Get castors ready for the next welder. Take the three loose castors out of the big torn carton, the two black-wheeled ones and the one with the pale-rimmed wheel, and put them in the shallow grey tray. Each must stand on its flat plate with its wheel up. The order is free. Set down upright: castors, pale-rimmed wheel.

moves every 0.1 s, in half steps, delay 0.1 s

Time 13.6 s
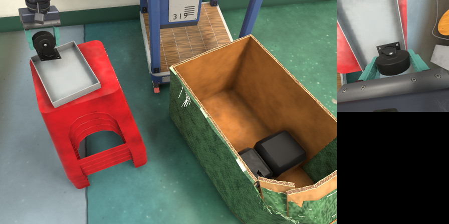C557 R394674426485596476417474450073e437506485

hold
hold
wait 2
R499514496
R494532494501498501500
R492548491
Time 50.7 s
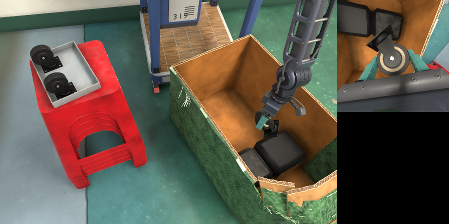C557 R589722384486598488439482423072e592552447

R388414529513476530500
R378424528511476528500
R373436528510476527500
R368444526508476525500
R367450525508474525500
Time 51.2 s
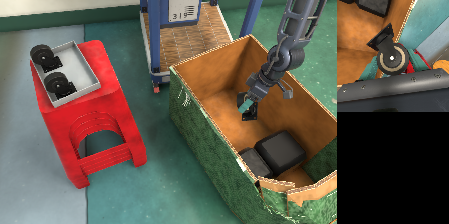C557 R565704390467594492459478412072e593538454

R367452525510474524500
R366454523510474524500
R364454525508476523500
R367452525506476523500
R368452526504476521500
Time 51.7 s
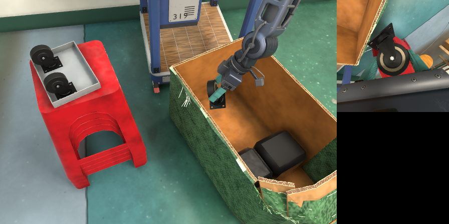C557 R539695394454588491478479405072e592533455

R370454525504476521500
R370454525504476518500
R370454522503476517500
R370452522503478517500
R371454523500478517500
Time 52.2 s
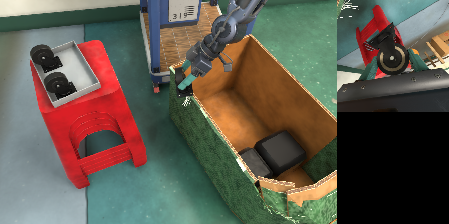C557 R511685399444581485499480402072e594533457

R371454523499478516500
R374454523500476514500
R373454522500478514500
R373454522499478513500e506568477
R371454523499478513500e500578472
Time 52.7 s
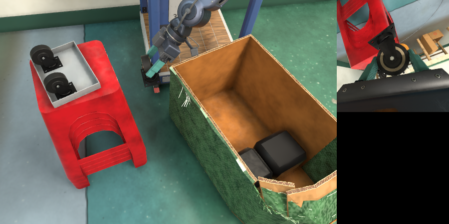C557 R480674404438574474520482404072e598542455

R373452522499478513500e490582465
R373454522499478513500e482590459
R373460522499478513500e468598453
R370470525499478513500e452604446
R370488525497480511500
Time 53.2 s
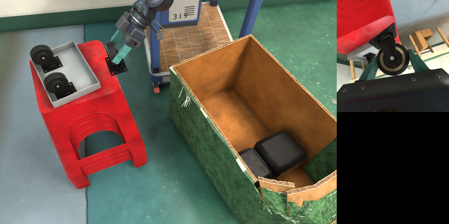C557 R452665409437568463537484408072e595559447

R371506526499482510500
R380528526499484507500
R391542526500486506500
R416546521500490503500
R441538514
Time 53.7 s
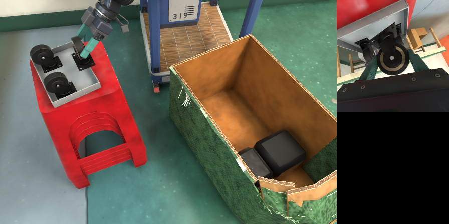C557 R425667414439564454550486414072e578583434

R469522508
hold
hold
hold
hold
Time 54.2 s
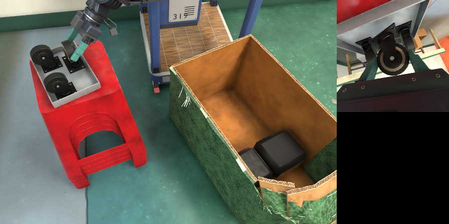C557 R417672416439564452552486416072e570591431

hold
R499514501
R496532504500498500500
R491550508
R490554513
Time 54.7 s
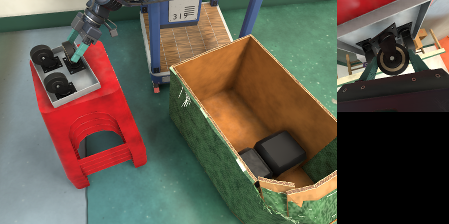C557 R417674416440564452552486416072e569593431

R490544516
R489534520
R489524520
R487520518500500500515
hold
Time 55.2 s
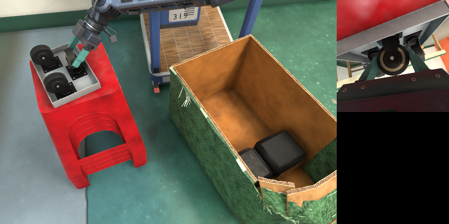C557 R415684420440564452553486416072e567603431

R496508507
hold
hold
hold
hold
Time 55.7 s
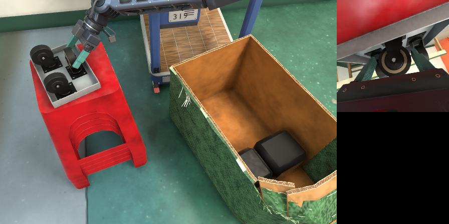C557 R414685421440564452553486416087e565605431

hold
R511488509
R523476517
R542452531e544468513
R554432543e555450516
R559408546e559428517
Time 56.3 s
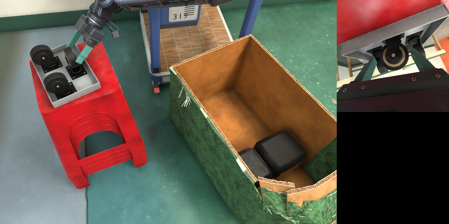C557 R417682424440564452553486416087e569603432

R554394543e552410516
R539384531e540398514
R528386523e530396513
R517406514e518412510
R511432509e511434509
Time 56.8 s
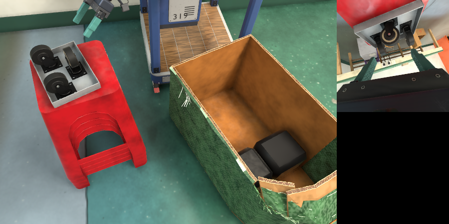C557 R428657432440564452553486416087e579584435

R506462506e506464506
Re503484503
hold
hold
hold
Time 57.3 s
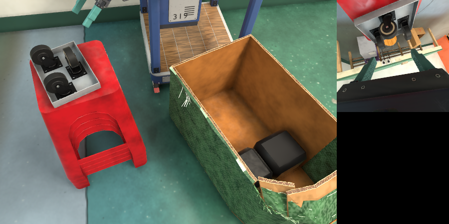C557 R429650433440564452553486416087e581575436

hold
hold
hold
hold
hold
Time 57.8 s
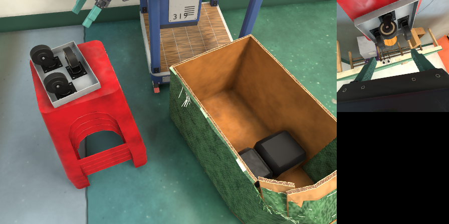C557 R429650433440564452553486416087e581575436

done
